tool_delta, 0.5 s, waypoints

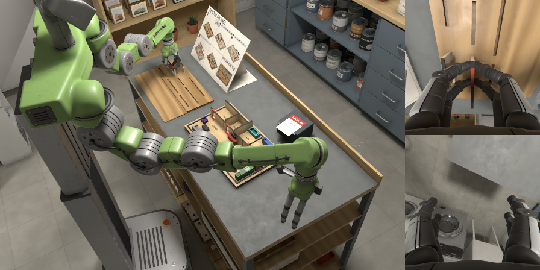R 204 1054 662, 0 100 0, 61 0 79, 126, tips 18 -74 147, 18 74 147, -18 74 147, -18 -74 147. L -291 1291 1738, 0 100 0, -89 0 -46, 1, tips 19 8 146, 18 -8 146, -18 -8 146, -18 9 146. Base. Camera 1353, -7 73 68, 100 10 0

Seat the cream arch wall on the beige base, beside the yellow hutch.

R499499500500500500500 L505500470500500500499t500487494i500518491m500519490r500481491 B500499500
